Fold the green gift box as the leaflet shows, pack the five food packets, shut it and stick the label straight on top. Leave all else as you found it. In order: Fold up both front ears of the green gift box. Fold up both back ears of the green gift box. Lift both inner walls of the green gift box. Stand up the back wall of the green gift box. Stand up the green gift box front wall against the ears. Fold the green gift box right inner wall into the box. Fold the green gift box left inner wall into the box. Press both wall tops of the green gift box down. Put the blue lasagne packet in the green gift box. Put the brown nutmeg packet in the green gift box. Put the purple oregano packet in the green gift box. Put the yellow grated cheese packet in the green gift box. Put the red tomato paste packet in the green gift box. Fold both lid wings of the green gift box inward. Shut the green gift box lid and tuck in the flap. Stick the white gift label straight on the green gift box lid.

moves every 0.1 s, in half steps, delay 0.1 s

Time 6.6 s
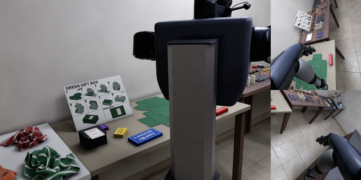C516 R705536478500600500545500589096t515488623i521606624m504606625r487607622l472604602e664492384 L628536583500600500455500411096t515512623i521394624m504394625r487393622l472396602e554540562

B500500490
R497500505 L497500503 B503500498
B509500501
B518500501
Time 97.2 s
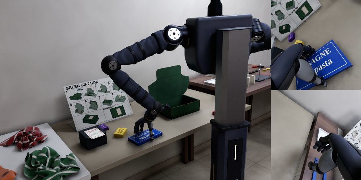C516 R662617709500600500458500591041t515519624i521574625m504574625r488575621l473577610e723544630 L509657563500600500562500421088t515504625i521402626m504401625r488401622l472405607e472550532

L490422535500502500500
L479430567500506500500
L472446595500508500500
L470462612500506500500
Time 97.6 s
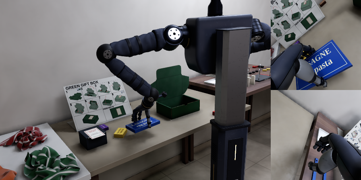C516 R662617709500600501458500591041t515519624i521574625m504574625r488575621l473577610e723544630 L505641573500600500559500420088t515504625i521402626m504401625r488402622l472405607e468537538

L475470617500506500500
L487472614502506500500
L518478605502506500500
L553484596
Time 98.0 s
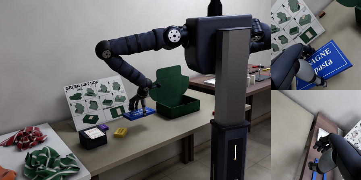C516 R662617709500600500458500591041t515519624i521574625m504574625r488575621l473577610e723544630 L502635599500600500556500417088t515504625i521402626m504401625r488402622l472405607e466533542

L579490588500502502500
L596494581
L604496579500502500500
L605496581e574636564
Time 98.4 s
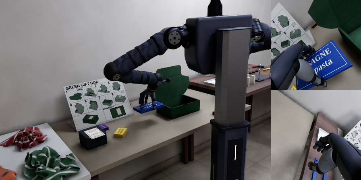C516 R662617709500600501458500591041t515519624i521574625m504574625r488575621l473577610e723544630 L520633618500600500555500416088t515504625i521402626m504401625r488402622l472405607e473559544

L603496582t498473502i499516502m501508501r500505501e582618581
L603494582502502500500e588602588
L604496579e592584591
L604496577e597564593
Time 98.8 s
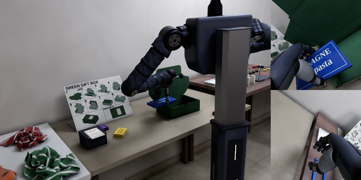C516 R662617709500600500458500591041t515519624i521574625m504574625r488575621l473577610e723544630 L543633636500600500553500415088t514504625i521402626m504401626r488401622l472405607e491586560

L599494576e594546590
L591494570502502500500e588530581
L574496558e572518565
L554496542e553508547
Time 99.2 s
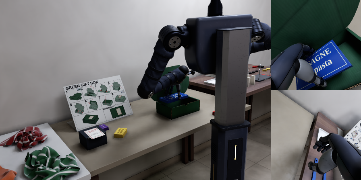C516 R662617710500600500458500591041t515519624i521574625m504574625r488575621l473577610e723544630 L564632652500600500553500415088t514504625i521402626m504401626r488401622l472405607e511597579

L530498521t500474502m500509500r500504501
hold
hold
L498498499500500500500
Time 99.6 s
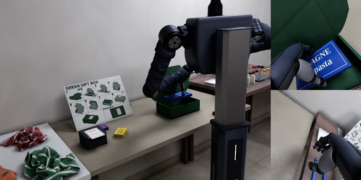C516 R662617709500600500458500591041t515519624i521574625m504574625r488575621l473577610e723544630 L569632656500600500553500415088t514504625i521402626m504401626r487401622l472405607e519598586

hold
L500502500
L500526500
L498552499
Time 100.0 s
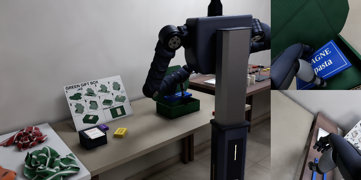C516 R662617709500600500458500591041t515519624i521574625m504574625r488575621l473577610e723544630 L569633656500600500553500415088t514504625i521402626m504401626r487401622l472405607e519598586

L498570499
L500578498
L501572498e508506490
L500560500e505504497
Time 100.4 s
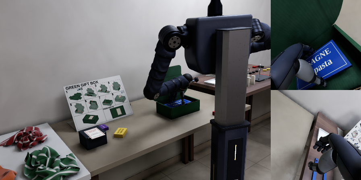C516 R662617709500600500458500591041t515519624i521574625m504574625r488575621l473577610e723544630 L569649656500600500553500415088t514504625i521402626m504401626r487401622l472405607e520600582

L500542500t501474502i500517502e505502497
L500526498t501481502i500513501m500506500r500503500
L500512498t500494501i500504501m500502500r500501500
Lt499500500i500499500m500499500r500499500l500499500
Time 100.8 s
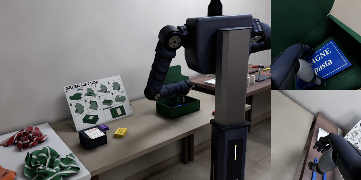C516 R662617709500600500458500591041t515519624i521574625m504574625r488575621l473577610e723544630 L569657656500600500553500415088t515505625i521402626m504402626r487401622l472405607e521601581

Lt499501500i500498500m500497500r500497500l500498499
Lt500502499i500497500m500496500l500497498
Lr500497500
Lt500501500
Lt500501500i500499500m500498500r500498500l499494497
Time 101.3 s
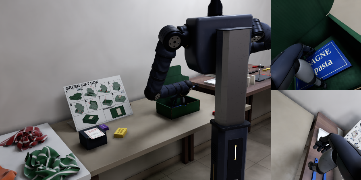C516 R662617709500600500458500591041t515519624i521574625m504574625r488575621l473577610e723544630 L569657656500600500553500415095t514508624i521398625m504397626r487398622l473405607e521601581

Lt500501500
Lr500499500l499494497
Ll499494497
Li500498499
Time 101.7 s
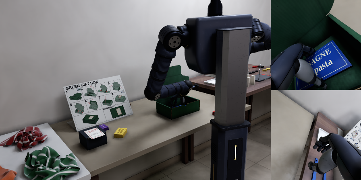C516 R662617709500600500458500591041t515519624i521574625m504574625r488575621l473577610e723544630 L569657656500600500553500415096t514509624i521398625m504396626r487396622l473402606e521601581

hold
hold
L500462500
L498422499t501495501m500503500r500503499l500503502
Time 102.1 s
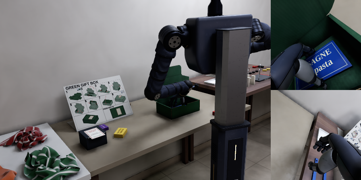C516 R662617709500600500458500591041t515519624i521574625m504574625r488575621l473577610e723544630 L569657656500600500553500415096t514509624i521399626m504396626r487396622l472397603e521601581

L490402492502500501500t501487501m500511500r500510499l501509504e478490510
L477404483503500503500t501488500i500496499m500511500r500511500l501509504e468486504
L450426465507500504500t500491500m500511500r500512500l500507503e447484478
L424452449512500505500t500501500i500499500m500501500r500502500l500501501e425478446
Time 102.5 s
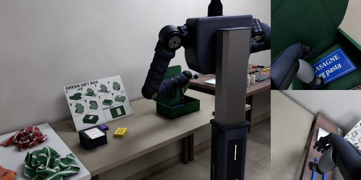C516 R662617709500600500458500591041t515519624i521574625m504574625r488575621l473577610e723544630 L566638654499600502553502415080t515498625i521399626m504405626r487405621l473405607e516599582

L406474435515500509500t500491500i500509501m500503499r500501500l500501501e409466422
L395484427519500510500t500497499i500506500m500505499r500504500l500506502e401448407
L393490423519500510500i500510499m500505500l500504501e399432401
L395490423518500508500t500501499i500509499m500504500l500503501e404414404
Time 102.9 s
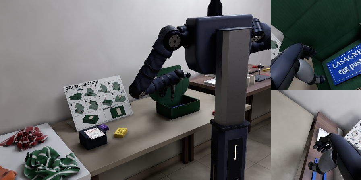C516 R662617709500600500458500591041t515519624i521574625m504574625r488575621l473577610e723544630 L547630642493599514552515416068t515491625i521405626m504411625r487410622l472409608e497591566

L395488427516500508500t500493500i500501500e412398412
L395488433516500508500t501483499i500504501m500506500l500501500e425386428
L406482461512500507500t500501500i500504500m500500501
L419474497503502505500m500499500
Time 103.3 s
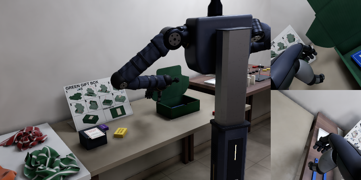C516 R662617709500600500458500591041t515519624i521574625m504574625r488575621l473577610e723544630 L523628626487596527551529419056t515485624i521410626m504416625r487414622l473412609e478569547

L435462545495504503500
L449452585488504501500
L458448605483504498500
L460446613481506498500
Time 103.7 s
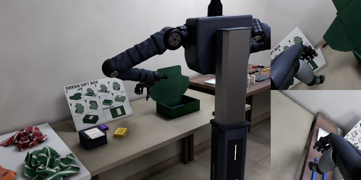C516 R662617709500600501458500591041t515519624i521574625m504574625r488575621l473577610e723544630 L508620634486596525548529417061t515491624i521415625m504415625r487414622l472412609e470556548

L462444614481506498500e499510572
L462444614483506498500e504510583
L462444614483506498500
L462446614481506497500
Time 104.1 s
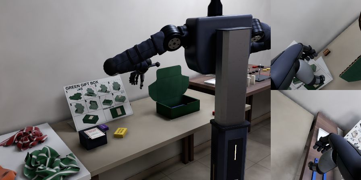C516 R662617709500600501458500591041t515519624i521574625m504574625r488575621l473577610e723544630 L499608659488599512544516412061t515491624i521415625m504415625r487414622l472412609e470558564

L463452610483506498500
L462462606485504499500
L462496588486498503500
L461536569489490507500
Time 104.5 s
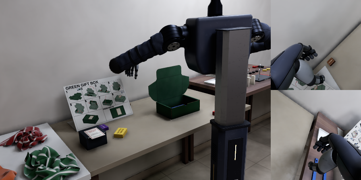C516 R662617709500600501458500591041t515519624i521574625m504574625r488575621l473577610e723544630 L491598683490600498541502409061t515491624i521415625m504415625r487414622l472412609e476559586

L462578548492484510500
L463608532495480512500e541530539
L463618524495478514500e544530537
L464612521497480513500
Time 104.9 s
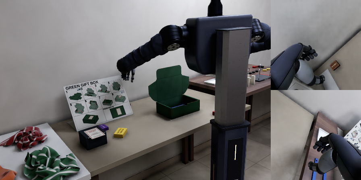C516 R662617709500600501458500591041t515519624i521574625m504574625r488575621l473577610e723544630 L483612695486598489550498414061t515491624i521415625m504415625r487414622l472412609e485563599

L471594517497484511500
L480572511498488509500
L491540504
L495514497501498504500
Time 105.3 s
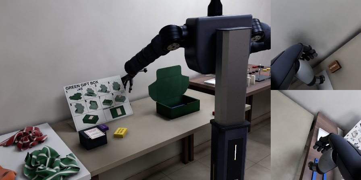C516 R662617710500600500458500591041t515519624i521574625m504574625r488575621l473577610e723544630 L477631699481597484561499421061t515491624i521415625m504415625r487414622l472412609e495568608

hold
hold
L499530496
L499560496500502500500
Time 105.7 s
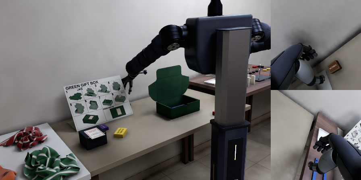C516 R662617709500600500458500591041t515519624i521574625m504574625r488575621l473577610e723544630 L476633699479597484562500421061t515491624i521415625m504415625r487414622l472412609e496569608

L501574494500504500500
L499574496500504500500
L499568496
L500556498
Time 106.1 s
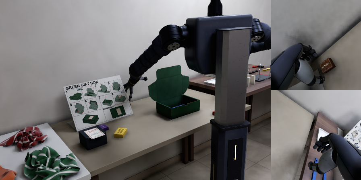C516 R662617709500600500458500591041t515519624i521574625m504574625r488575621l473577610e723544630 L476650698480597484560499420061t515491624i521415625m504415625r487414622l472412609e504574611

L500542500
L500530500
L500514500
L500504500
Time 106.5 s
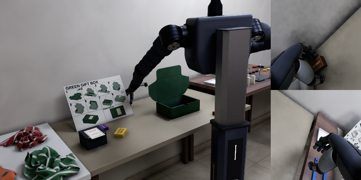C516 R662617709500600500458500591041t515519624i521574625m504574625r488575621l473577610e723544630 L476658698479597484560500420061t515491624i521415625m504415625r487414622l472412609e509575614

hold
Lt500495500i500504500m500504500r500504500l500505500
Lt500487500i500512500m500512500r500512500l500513500
Lt500487500i500512500m500512500r500512500l500512500
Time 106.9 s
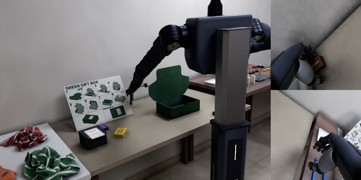C516 R662617709500600500458500591041t515519624i521574625m504574625r488575621l473577610e723544630 L476658698479597484560500420059t515490624i521416625m504416625r487415622l473414609e510575614

Lt500489500i500512500m500512500r500512500l500511500
L500500498t500491500i500510500m500510500r500510500l500505500
Lt500497500i500505500m500505500r500505500l500505500
Lt500496499i500502499m500500499r500503500l500504500
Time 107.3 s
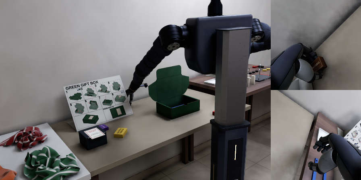C516 R662617709500600500458500591041t515519624i521574625m504574625r488575621l473577610e723544630 L476658698479597484560500420033t515478624i521430626m504430626r487431622l473429609e509575614

Lt501487497i500505498m500500499
Lt501480495i500508498m501503499r500502499
Li500509498m501504499r501503499
Lt501481495i499512497m500507498l500502500
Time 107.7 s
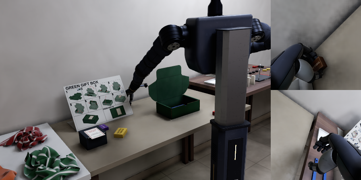C516 R662617709500600500458500591041t515519624i521574625m504574625r488575621l473577610e723544630 L476658698479597484560500420031t516476624i521430625m504430625r487432622l473432609e509575614

hold
Lr500503499l500502500
L500494500t500481495
L500462500500502500500
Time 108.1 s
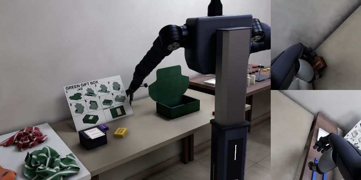C516 R662617709500600500458500591041t515519624i521574625m504574625r488575621l473577610e723544630 L476658698479597484560500420030t516476624i520430625m504431625r488432622l473434609e509575614

L502424500500504500500e436484464
L509394494500510500500
L518378487498516500500
L525372484496524499500
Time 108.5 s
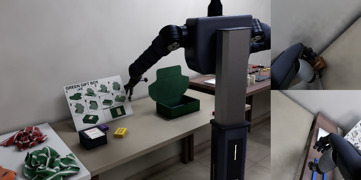C516 R662617709500600500458500591041t515519624i521574625m504574625r488575621l473577610e723544630 L477644698478597485557500418030t516476624i520431625m503431625r487432621l473435609e498572607

L531372484496528499500
L532378480496530499500e447454470
L533386473496530499500e454454470
L533412457500522498500e456464455
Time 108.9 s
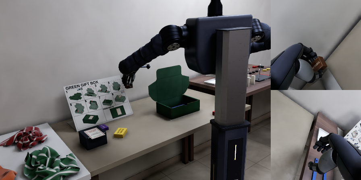C516 R662617709500600500458500591041t515519624i521574625m504574625r488575621l473577610e723544630 L483617694475596488539499408030t516476624i520431625m503431625r487432621l473435609e485564599

L534446436505514495500
L533488409511504493500
L533518391517496492500
L533536383518492491500
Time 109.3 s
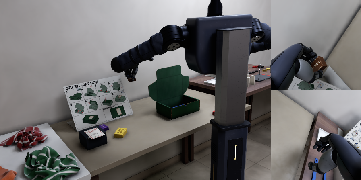C516 R662617709500600500458500591041t515519624i521574625m504574625r488575621l473577610e723544630 L490605680476597495529502404030t516476624i520431625m503431625r487432621l473435609e476559585

L534540378518490489500
L536542378518490489500t499481495r500502500
L534542378520490491500
L534544378518490491500e487456423
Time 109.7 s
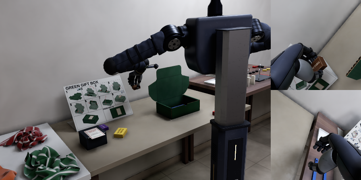C516 R662617709500600500458500591041t515519624i521574625m504574625r488575621l473577610e723544630 L498613655482598508536514408030t516476624i520431625m503431625r487432622l473435609e470556561

L535542382518490491500
L540540393517490492500
L548536412513492493500
L566530457505494497500
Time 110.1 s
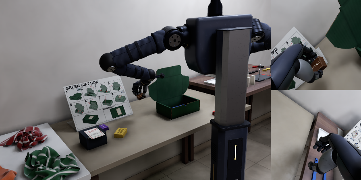C516 R662617709500600500458500591041t515519624i521574625m504574625r488575621l473577610e723544630 L506622629487597521543525413030t515476624i520431625m503431625r487432622l473435609e468549547

L581522501496494499500
L596516540488494503500e559632549
L606512564484496504500e582642581
L611508574483496504500e601632599
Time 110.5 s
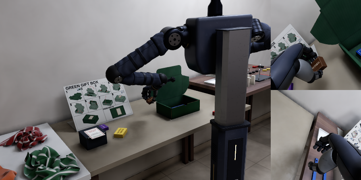C516 R662617709500600501458500591041t515519624i521574625m504574625r488575621l473577610e723544630 L523627627487597520548523415030t515476624i520431625m503431625r487432622l473435609e477568550

L611508574483496504500e613608608
L613506573483496506500e618582611
L612506571483496506500e622560610
L612508571483496504500e622540604
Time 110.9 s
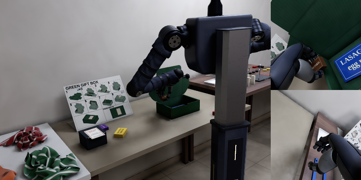C516 R662617709500600501458500591041t515519624i521574625m504574625r488575621l473577610e723544630 L547629642483598506550514414030t515476624i520431625m503431625r487432622l473435609e501592573

L610508572484498504500e623522597
L606506569486498503500e618504586
L598506562486496503500e611492574
L580506550488498503500e592486558
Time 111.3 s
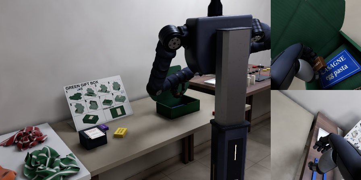C516 R662617710500600500458500591041t515519624i521574625m504574625r488575621l473577610e723544630 L571631658479598493552505415030t515476624i520431625m503431625r487432622l473435609e528598594

L559504537492498500500e567486539
L530500520
L508500506500500500500
hold
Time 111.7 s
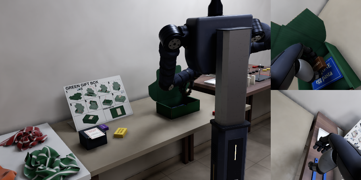C516 R663617710500600500458500591041t515519624i521574625m504574625r488575621l473577610e723544630 L585632666478597486553500415030t515476624i520431625m503431625r487432622l473435609e543595604

hold
L499522496501502498500
L501548496500504500500
L499562496
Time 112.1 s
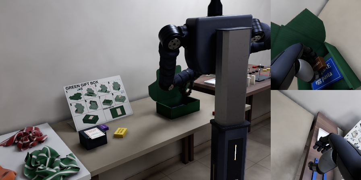C516 R662617709500600500458500591041t515519624i521574625m504574625r488575621l473577610e723544630 L584634666478597487553500415030t515476624i520431625m503431625r487432622l473435609e543595603

L500564498
L500560498
L500550500
L500536500e499500502
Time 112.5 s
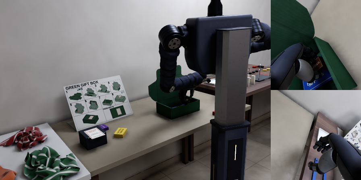C516 R662617709500600500458500591041t515519624i521574625m504574625r488575621l473577610e723544630 L584647665477596486552500414030t515476624i520431625m503431625r487432622l473435609e545597600

L500522500t499485497i501508499m501504499e492496508
L498510500t500495499i500503500m500501500r500501500e493496506
Lt500501500i500499500m500499500r500499500l500499500
L500500498t500502500i499498500m500498500r500498500l500497500
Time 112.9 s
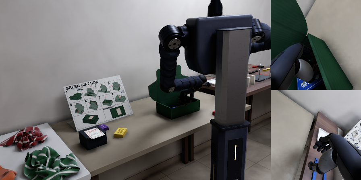C516 R662617709500600500458500591041t515519624i521574625m504574625r488575621l473577610e723544630 L584653665477596487552500414031t515477624i521430626m504431625r487432622l473435609e544597600

Lt500503500i500497500m500497500r500496500l500496500
Lt500504500i500496500m500496500r500495500l500495500
Lt500504500i500495500m500495500r500493500l500488500
Ll500490500
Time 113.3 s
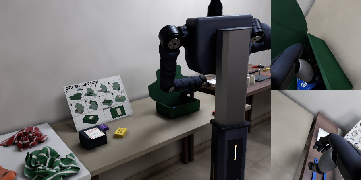C516 R662617709500600500458500591041t515519624i521574625m504574625r488575621l473577610e723544630 L584653665477596487552500414039t515481624i520427626m504427625r487427622l473430609e544597600

hold
hold
Li501500500
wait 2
L500462500
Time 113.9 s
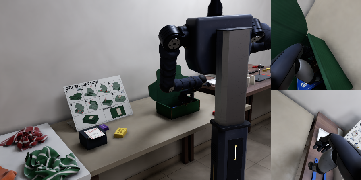C516 R662617709500600500458500591041t515519624i521574625m504574625r488575621l473577610e723544630 L584653665477596487552500414045t515483624i521423626m504423625r487422622l473421609e544597600

L498424499t500504500i500496500m500496500r501497499l500496500
L481416488502496500500t500512500i500488500m500488500r501488500l500491500
L461426475502490500500t500512500i500488500m500488500r500488500l500491500
L434450457502484500500e445504477
